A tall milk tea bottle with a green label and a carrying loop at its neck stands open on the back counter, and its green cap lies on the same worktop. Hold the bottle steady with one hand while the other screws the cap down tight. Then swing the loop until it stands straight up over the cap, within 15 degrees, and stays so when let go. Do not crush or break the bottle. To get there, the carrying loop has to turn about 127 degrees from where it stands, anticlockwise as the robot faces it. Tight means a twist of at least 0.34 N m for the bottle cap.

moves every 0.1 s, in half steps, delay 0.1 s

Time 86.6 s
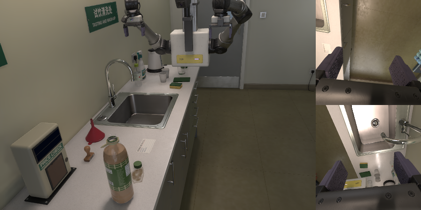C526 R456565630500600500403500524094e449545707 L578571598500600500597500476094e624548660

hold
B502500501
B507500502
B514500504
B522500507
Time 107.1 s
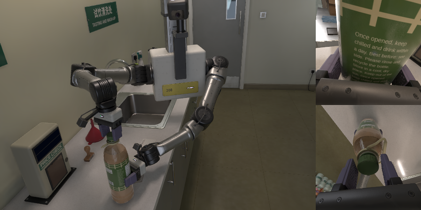C526 R445621439500600500411500546048e406583510 L443668436433500426426500567088e539654519

R500502500500430500500e502500499
R500500500500458500500
hold
hold
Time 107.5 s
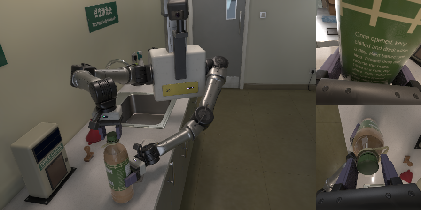C526 R445621439500600500400500504048e405584510 L443668436433500426426500567088e539654519

R500500500500500500484
hold
hold
hold
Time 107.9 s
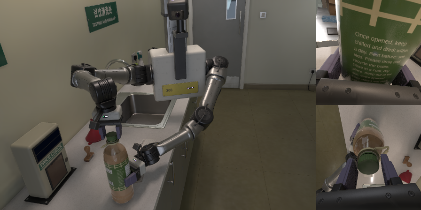C526 R445621439500600500400500504043e406584509 L443668436433500426426500567088e539654518

hold
hold
hold
R500500500500514500500
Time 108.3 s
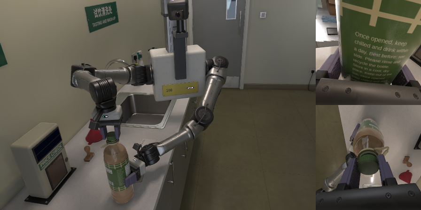C526 R445621438500600500400500504038e406584509 L443668436433500426426500567088e539654518

R500500500500536500500
R501500502500564500500
R501500502500586500500
R500502500500600500500
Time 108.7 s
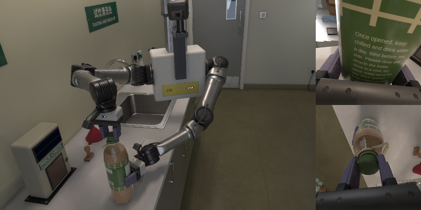C526 R445621439500600500407500536038e406584509 L443668436433500426426500567088e539654519

R500502500500604500500e503486503
R501502502500604500500
R501500502500604500500
R500502500500604500500
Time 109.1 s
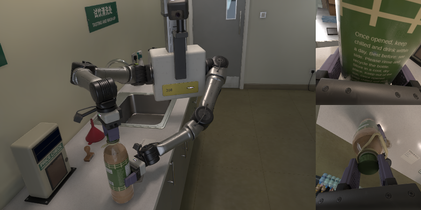C526 R445621439500600500464500593038e406581510 L443668436433500426426500567088e539654519

R502502499500604500500
R503500500500604500500e505484503
R502502499500604500500
R500502500500604500500
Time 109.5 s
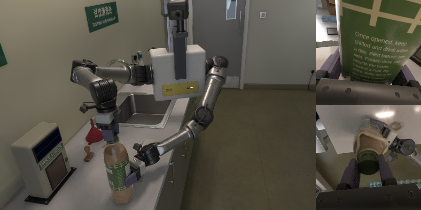C526 R445621439500600500537500593038e407579510 L443668436433500426426500567088e539653519

R500502500500604500500
R501502502498604501500e505484503
R502500499500604500500
R502500499500586500500
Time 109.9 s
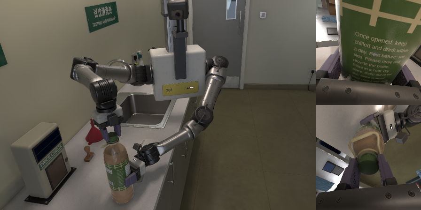C526 R445621439500600500591500542038e408576511 L443668436433500426426500567088e539653519

R502500499500560500500
R500500500500538500500
R500500500500526500500
R500500500500520500500
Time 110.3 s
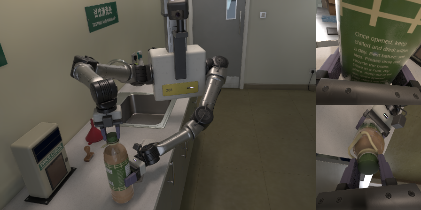C526 R445621439500600500599500513038e408575511 L443668436432500426426500568088e539653519

R499500498500516500500
R499500498500514500500
hold
hold
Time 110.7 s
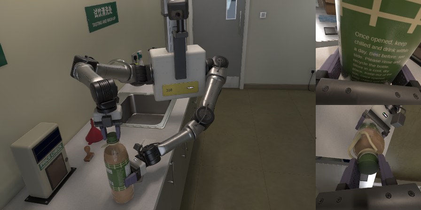C526 R445621439500600501600500507038e408575511 L443668437430500429429500570088e540654518

R499500498500508500513
hold
hold
hold
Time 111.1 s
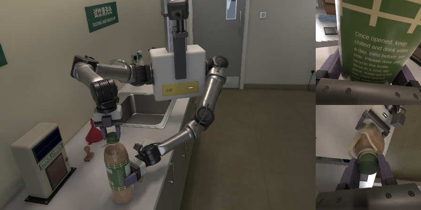C526 R445621439500600501600500507038e408575511 L443668437430500429429500570088e540654518

hold
hold
R499500498498496501535
R499500498500476500500
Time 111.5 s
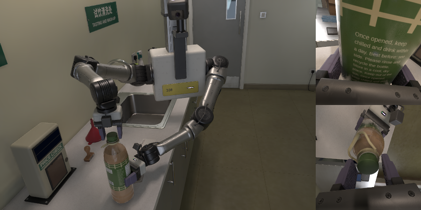C526 R445621439500600500600500504055e408575511 L443668437433500426426500567088e539653519

R499500498500448500500
R499500498500418500500e499506498
R500498500500404500500
R500498500500416500500
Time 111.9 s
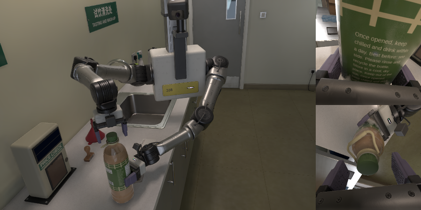C526 R445621439500600500584500554086e408577511 L443668437433500426426500567088e539653518

R496500501499442498500
R487498509496470495500
R479500518491490489500
R466506527483500480500
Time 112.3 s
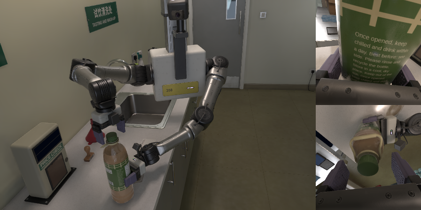C526 R444621440502600498566500575086e406578512 L443668437432500426426500568088e539653518

R463520530478500474500
R472538519476500473500
R490550506479500476500
R499548498
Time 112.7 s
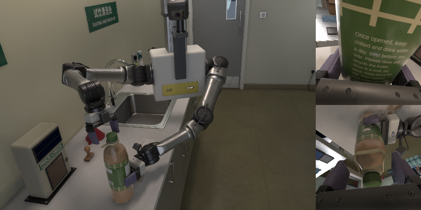C526 R438628445521596481566500575086e388587524 L443668437433500426426500567088e539654518

R502536496496500495500e493512504
R503520495e502500499
R502510496
hold
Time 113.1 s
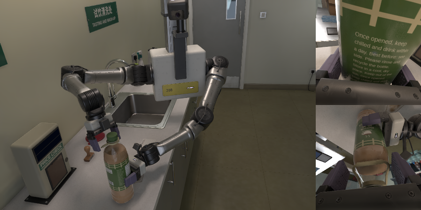C526 R438633444523595480566500575086e387589525 L443668436433500426426500567088e539654519

hold
R500500500500500500497
R500500500500500500496
hold
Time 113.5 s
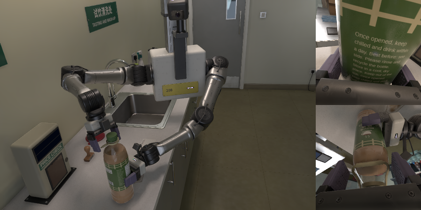C526 R438634444523595480566500575086e388589525 L443668436433500426426500567088e539654519

hold
R499500498500502500497
hold
R499500498500500500497
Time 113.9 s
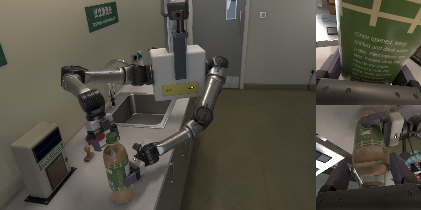C526 R438634444523595480567500575079e388589525 L443668436433500426426500567088e539653518

hold
R499500498498500501497
R499500498
hold
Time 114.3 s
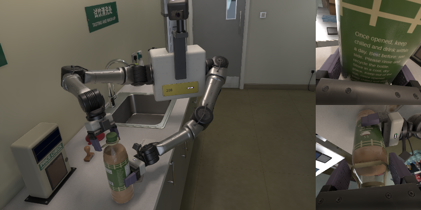C526 R438634444523595480566500575077e388589525 L443668436433500426426500567088e539653519

hold
R494494500501500502500
R491486502501500504500
R490474506505500509500
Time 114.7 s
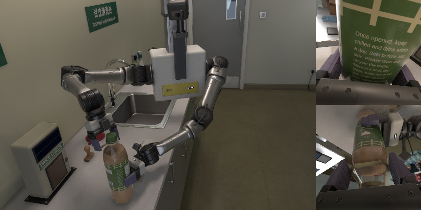C526 R438633444523595481566499575077e388589525 L443668436433500426426500567088e539653519

R490464506508500512500
R493454504509500513500
R499450498509500513500
R508452491509500513500
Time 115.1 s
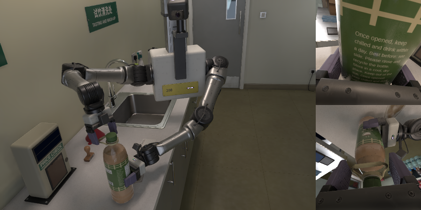C526 R437625446514598488566500575077e391584523 L443668436433500426426500567088e539653519

R514456485509500513500
R521462479509500513500
R526468475509500513500
R526478475508500512500
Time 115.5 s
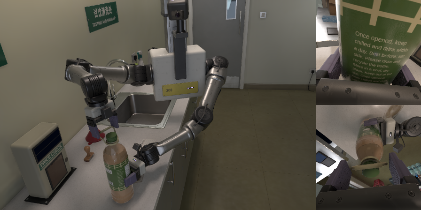C526 R441617442506600496566499575077e400578516 L443668436433500426426500567088e539653519

R523488477506500510500
R517494483504500507500
R511496488501500504518 L500500500500500500510
R503498495500500503500
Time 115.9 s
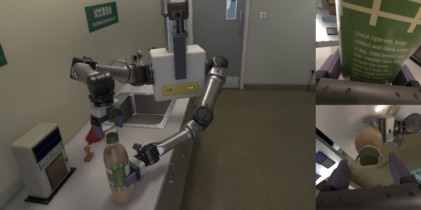C526 R444615439501600500566499575077e407577512 L443668436433500426426500567088e539654519

hold
hold
hold
hold
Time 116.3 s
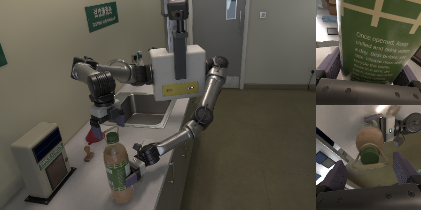C526 R444615438500600500566500575094e408576511 L443668436433500426426500567094e539654519

R500500500
hold
hold
R500494500 L504500505
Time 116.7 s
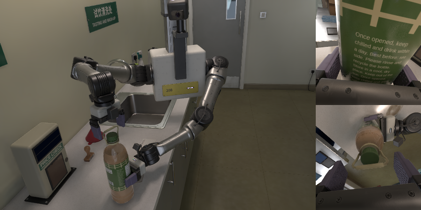C526 R444615438500600500566500575094e408576511 L443668436433500426426500567094e539654519

R500486500e506488500 L512500514
R500466500e510480502 L528500529
R502448499e515476502 L544500544
R503430500 L557502559
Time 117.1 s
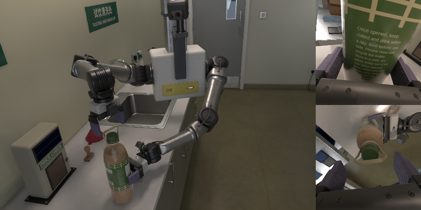C526 R444609438500600500566500575094e410573512 L448668442433500426426500567094e550657516

R501420502 L561500566
R500426500 L555500563
R500438500 L546500553
R500458500 L533498538
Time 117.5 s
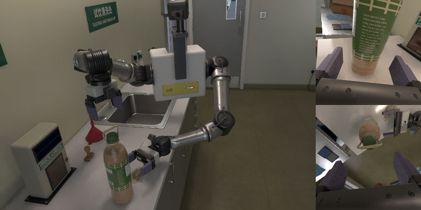C526 R445595438500600500566500575094e413569512 L459668453433500426426500567094e565660514

R500474500 L520498523
R500488500 L508500512
hold
L500500500
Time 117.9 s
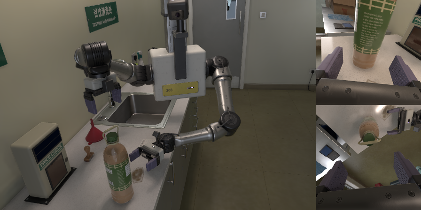C526 R445590438500600500566500575094e416566512 L462668458433500426426500567094e572661515

hold
hold
hold
hold
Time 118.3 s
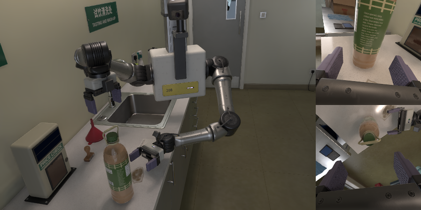C526 R445590438500600500566500575094e416566512 L463668458433500426426500567094e572661515

hold
hold
hold
hold
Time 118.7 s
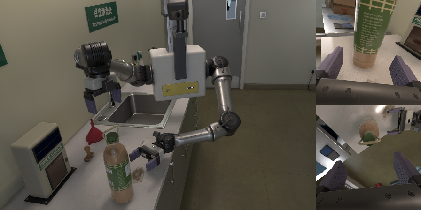C526 R445590438500600500566500575094e416566512 L463668458433500426426500567094e572661515

done
